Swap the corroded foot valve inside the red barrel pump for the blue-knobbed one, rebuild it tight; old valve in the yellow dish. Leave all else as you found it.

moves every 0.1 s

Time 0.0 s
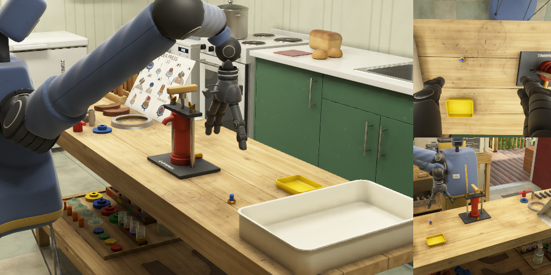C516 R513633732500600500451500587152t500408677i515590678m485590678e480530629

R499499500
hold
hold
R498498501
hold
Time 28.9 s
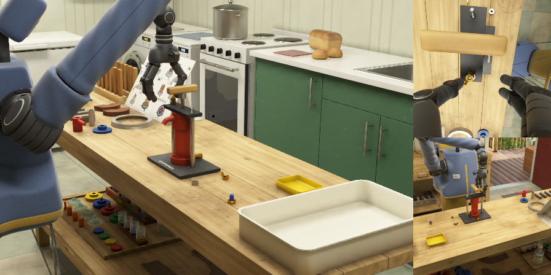C516 R459617806500600499416500446076t500449677i515548678m485548678e473508697

R472498498
R478498486
R487499478t500503499
R500499475e504501475
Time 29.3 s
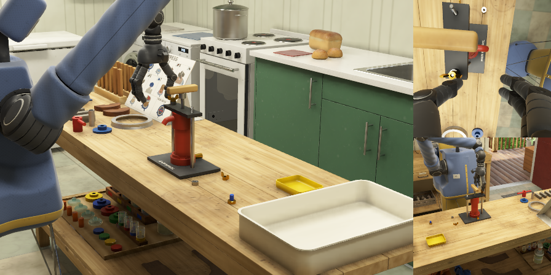C516 R452617799500600500416500446077t500449677i515548678m485548678e473508693

R511499477t500504499
R520499487
R526499499t500501500
R522499514t500499500
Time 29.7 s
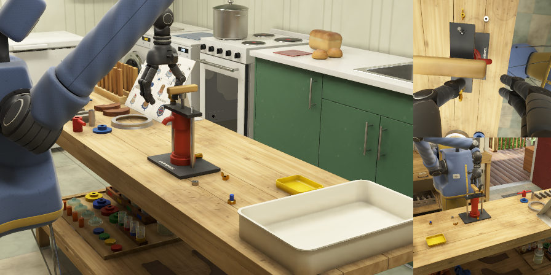C516 R461617795500600500416500446071t500454676i515548678m485548678e475509686

R513499523
R499499526t500497501e496499524
R487499523t500496501e495497522
R477498514
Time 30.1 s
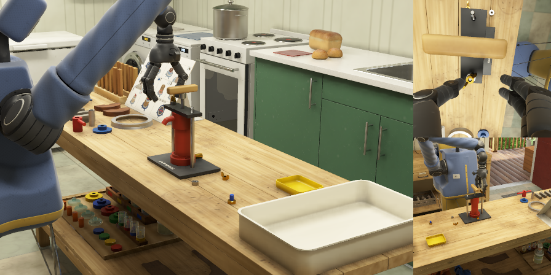C516 R460617805500600499415500447075t500450677i515548678m485548678e473508696

R473498503t500498500
R476499490
R483499481
R495499475t500504500
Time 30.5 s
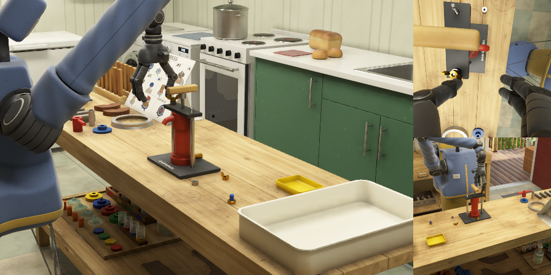C516 R451617800500600500416500446078t500447677i515548678m485548678e473507694

R506498476e504502474
R518499484t500504500e503503481
R525499495t500502499e504503491
R524499509e503503505
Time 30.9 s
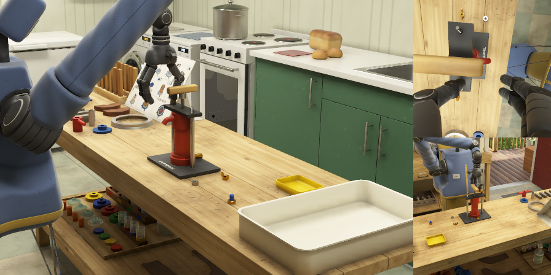C516 R460617795500600500416500446071t500454676i515548678m485548678e475508686

R517499520t500498500e501502517
R504499525t500496500e499501523
R491498525t500495501e498499524
R480498518t500495500e497499518
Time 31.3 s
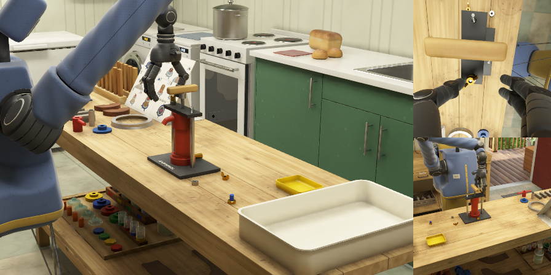C516 R461616805500600500415500447074t500451676i515548678m485548678e474508695

R474499508e498499509
R474499494t500499500e500500496
R479498483t500501500e502500485
R491499476t500503500e504502477
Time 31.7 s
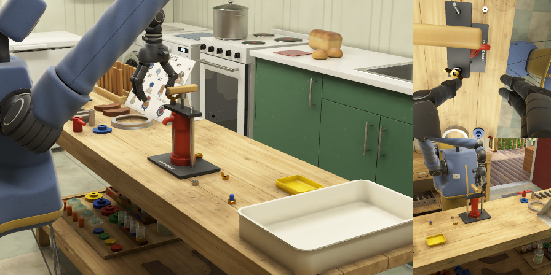C516 R452616801501600500416500446079t500446676i515548678m485548678e473507695

R503499475t500505500e506503474
R516499481
R523499490t500503501
R524499504
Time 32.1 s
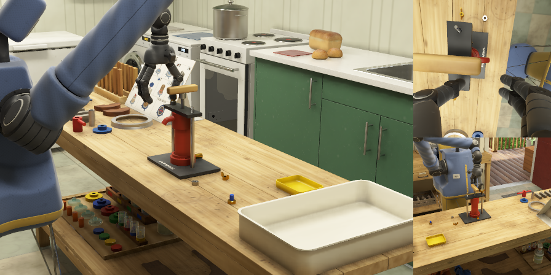C516 R459616794500600500416500446071t500454677i515548678m485548678e475509686

R519499516
R508499525t500497500
R497499527t500496500e496498524
R484499521t500495500
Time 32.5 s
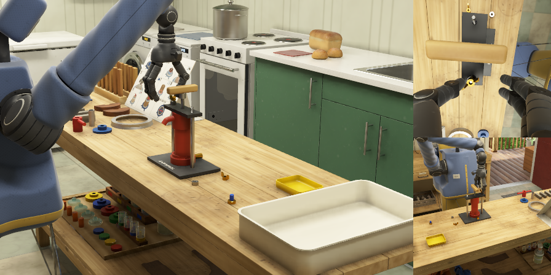C516 R462616804500600500415499447073t500452677i515548678m485548678e474509694

R475498511
R473498498
R477499486
R487499478t500502499
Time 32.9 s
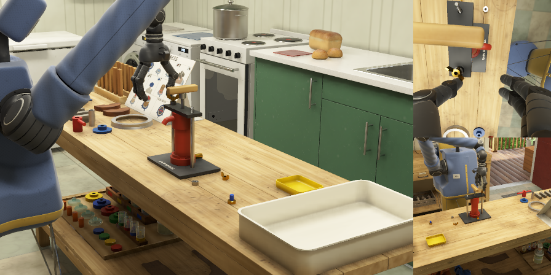C516 R452616802501600500416500446078t500447677i515548678m485548678e473508695

R498499475t500504499e504501475
R512499478
R521498486t500503500
R525499500
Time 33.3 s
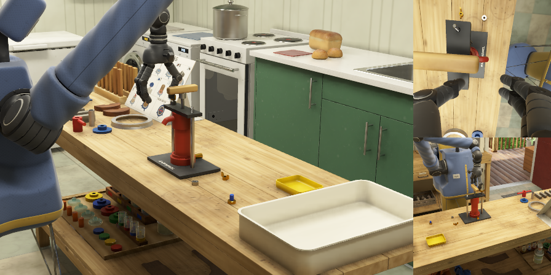C516 R458616794500600500416500446072t500453676i515548678m485548678e475508686

R522499512
R511499523t500499500
R500499526e496499524
R487499522t500499500e495498521
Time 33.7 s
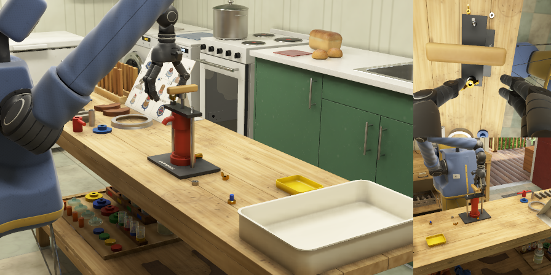C516 R462616803500600499416499446073t500452676i515548678m485548678e474509694

R480498516e497498516
R485498508e499500508
hold
hold
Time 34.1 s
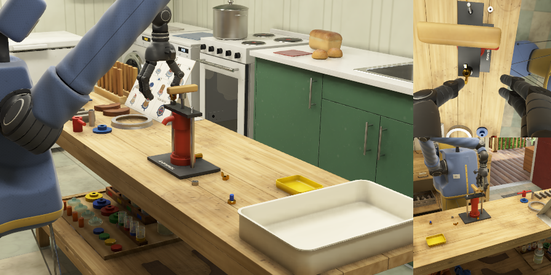C516 R457616806500600500416500446074t500451676i515548678m485548678e473508698

hold
R506501501t500505494i500496495m500496495
R515503501t500510489i500488483m500488483
R521506501t500512484i500488483m500488483
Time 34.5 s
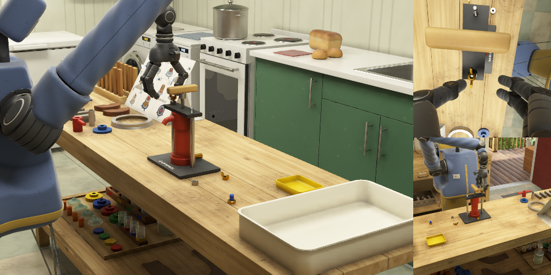C516 R462617807500600500416500446057t500459669i515538668m485538668e474509698

R521509501t500511487i500489487m500489487
R514512501t500507492i500490495m500490495
R506513501t500504497i500490499m500490499
R501508500t500502500i500495500m500495500
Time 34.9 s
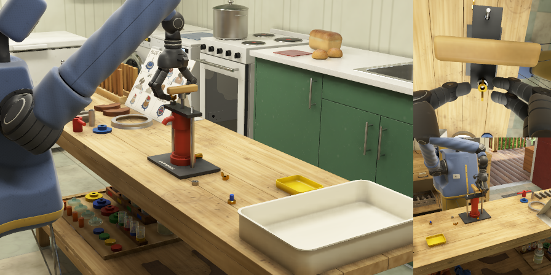C516 R468623807500600500416499446036t500468658i515526660m485527660e477512699

R500502500t500504500i500496500m500496500
R499499500t500506501
Rt500503500i500499500m500499500
Rt500503499i500499499m500499499
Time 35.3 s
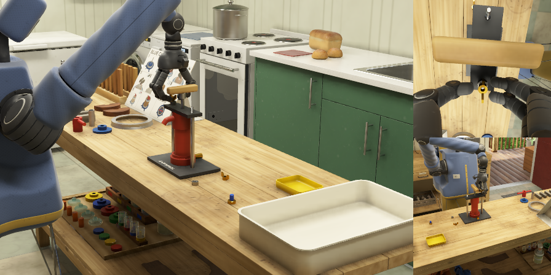C516 R468623807500600500416500446029t500473659i515524660m485524660e478513698

Rt500504500i500495500m500495500
hold
Rt500504500
Rt500504500i500495500m500495500
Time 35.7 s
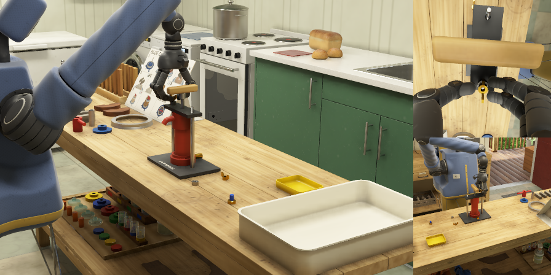C516 R468623807500600500416500446020t500477658i515520660m485520660e478513698

Ri500495500m500495500
Rt500503500i500495500m500495500
Rt500504500i500495500m500495500
Rt500504500i500495500m500495500
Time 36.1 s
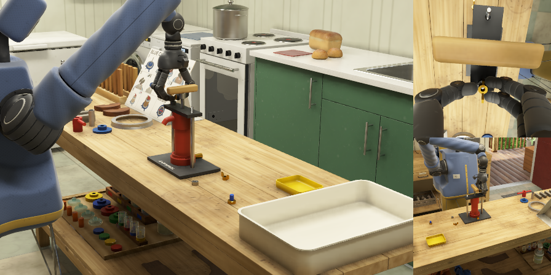C516 R468623807500600500416500446010t500481659i515514660m485514660e478513698

Rt500504500i500495500m500495500
Rt500499500i500495500m500501500
Rt500501499i500499499m500499499
Rt500504497i500498498m500497498
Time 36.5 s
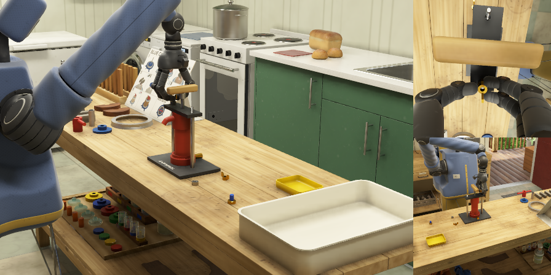C516 R468623807500600500416500446009t500481659i515511660m485514660e478513698

Rt500506497m500495498
Rt500504497m500496498
R498498500t500504498i500497498m500496498
R498497500i500497499
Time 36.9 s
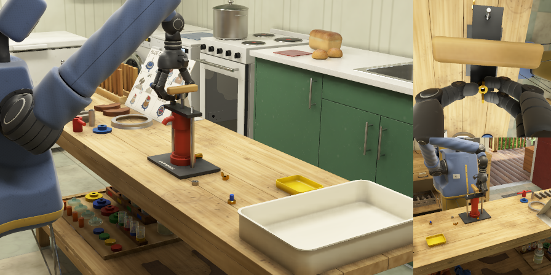C516 R468623807500600500416500446007t500483658i515511660m485513660e478513698

Rt500504499
R499496501
R498490501e495495499
R497485503e493492500
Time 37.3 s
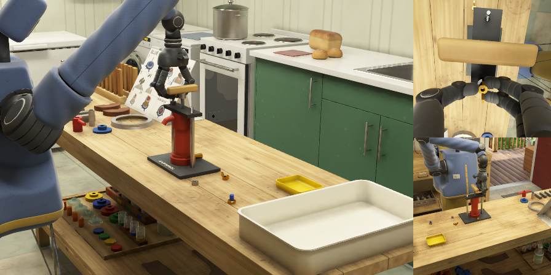C516 R468620807500600500416500446007t500483658i515512660m485513660e476511698

R492488511e494495509
R487498521e497500520
R482513530e500507532
R478525536e504513540
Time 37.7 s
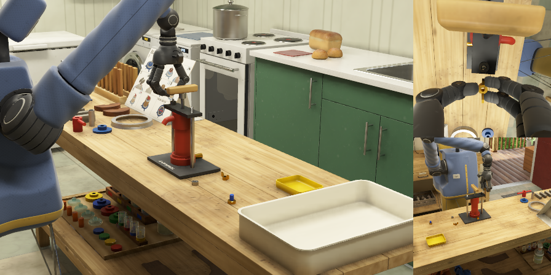C516 R462622817500600500416500446007t500483658i515512660m485513660e474511706

R477536536e507519542
R479541531e509523540
R483546526t500505498i500496498m500495498e511526537
R486549522e512528534
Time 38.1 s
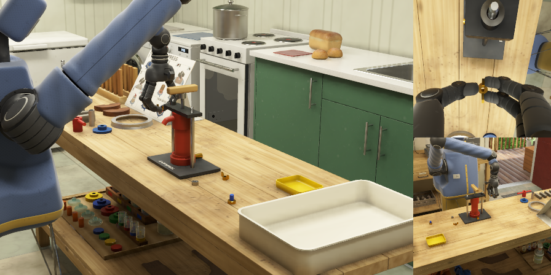C516 R454641830500600499416499446007t500483658i515511660m485513660e476519725

R488552518t500506497i500495497m500494497e513531531
R490554514e514533529
R493555510e514533525
R495553506i500496498
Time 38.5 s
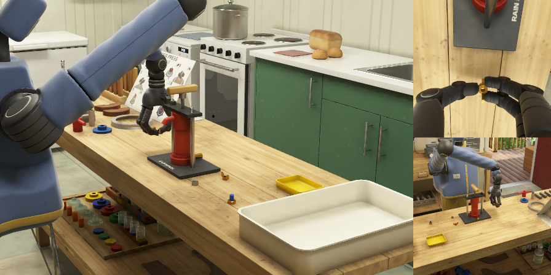C516 R451665835500600499416499446006t500483658i515511660m485513660e481532738

R496544503
R498533501
R499521500
R499512500t500504498
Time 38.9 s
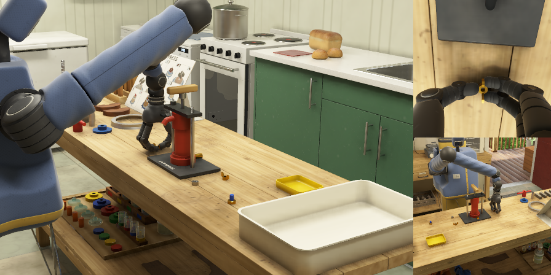C516 R450678836500600500416500446006t500483658i515511660m485513660e485542744

R498504500i500497499m500495498
hold
Rt500504499
Rt500504498
Rt500503499m500497499
Rt500501500i500499500m500499500
R499500500500501499500t500499500i500501500m500501500
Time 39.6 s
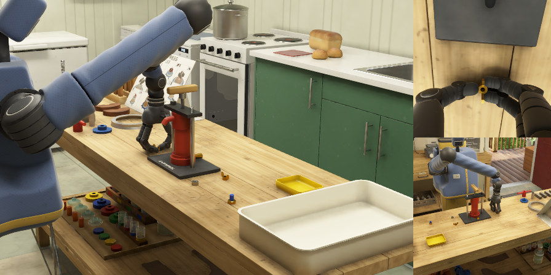C516 R450678836500600500416500446007t500483658i515511660m485512660e485543744

Rt500498500i500502500m500502500
R499500500500499500500t500497500i500504500m500504500
Rt500496500i500505500m500505500
R499498500t500488501i500515500m500514500
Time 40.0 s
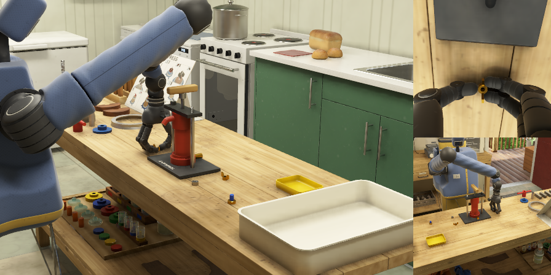C516 R450678836500600500416500446012t500480658i515514659m485515659e485543744

R499487500t500487502i500516500m500515500e496492498
R499473500t500490500i500511500m500510500e493484493
R500456499t500500499i500503500m500503500e491476486
R501444496m500499500e489470480
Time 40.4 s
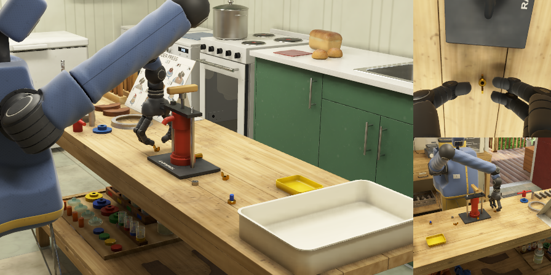C516 R450668835500600500416500446037t500468658i515528660m485528660e483536740

R504437492t500504500i500498500e488467474
R506437488e488468471
R510440482e489470466
R514443476e490472462
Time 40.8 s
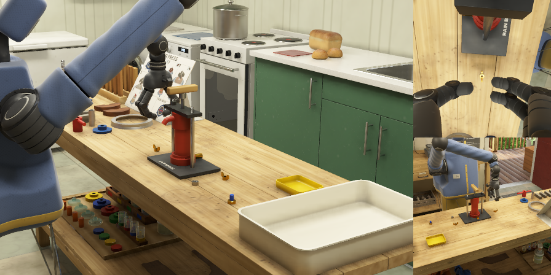C516 R453641830500600501416501446032t500472658i515526660m485527659e478521726

R518448468e493475457
R521455463e495479454
R523467460e498486455
R522479463e501492461
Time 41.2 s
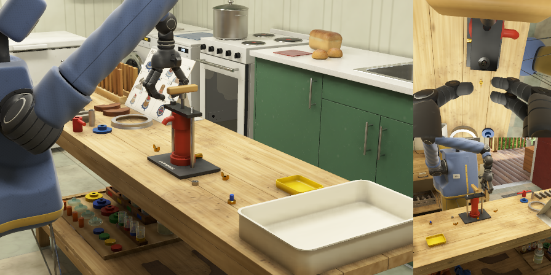C516 R463622814500600501416501446032t500472658i515526660m485527659e476512705

R515494474e504499475
R507507487e506504490
R502515496
R500516499
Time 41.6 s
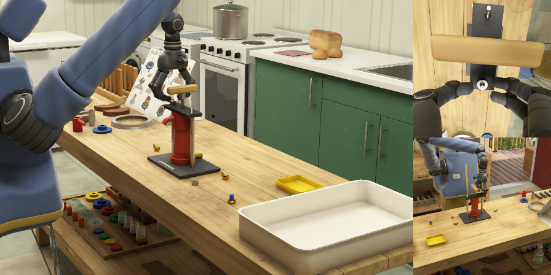C516 R467623807500600501416500446032t500472658i515526660m485527659e478513699

R499510500
hold
R498499500
hold
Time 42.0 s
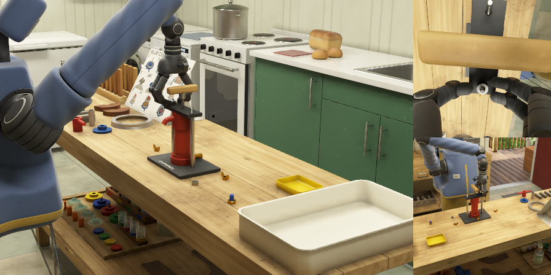C516 R468627807500600500416500446032t500472658i515526660m485527659e479514699

Rt500502500i500496500m500497500
Rt500503500m500496500
Rt500503500i500496500
Rt500504500i500496500m500496500
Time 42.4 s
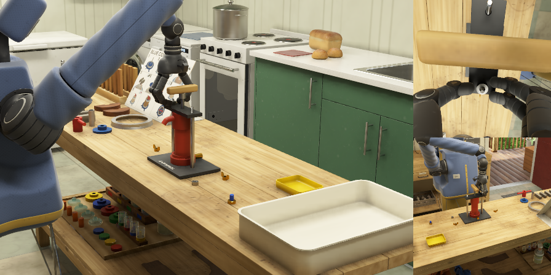C516 R468627807500600500416500446026t500475658i515523660m485524659e479514699

Ri500496501m500496501
Rt500503500i500496501m500496501
Rt500503500i500495500m500496500
R499500501t500503500i500495500m500495500
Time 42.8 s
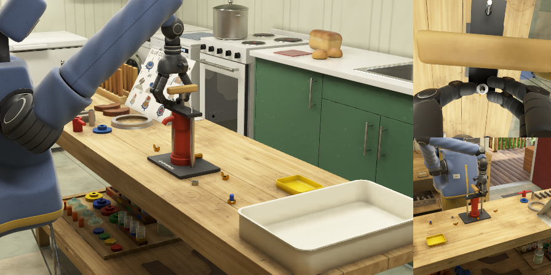C516 R468627807500600500416500446018t500478659i515518660m485519660e479514699

Rt500504500i500495500m500495500
Rt500504500i500495500m500495500
Rt500498500i500501500m500495500
Rt500500499i500499499m500500499
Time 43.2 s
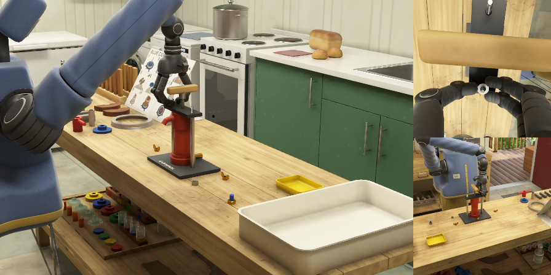C516 R468627807500600500416500446012t500480659i515515661m485515660e479514699

Rt500502499i500498499m500499499
Rt500505498i500497499m500499499
Rt500504498
hold
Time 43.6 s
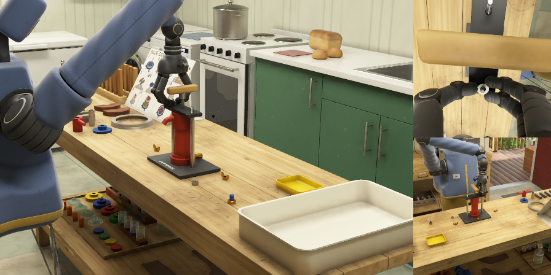C516 R468627807500600500416500446011t500481658i515514660m485515660e479514699

Rt500503499
Rm500498499
hold
R498498500
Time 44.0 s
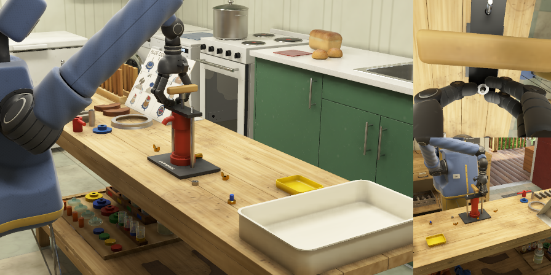C516 R468627807500600500416500446011t500481658i515514660m485515660e479514699

R498494500
R498488500
R498482500
R498480501
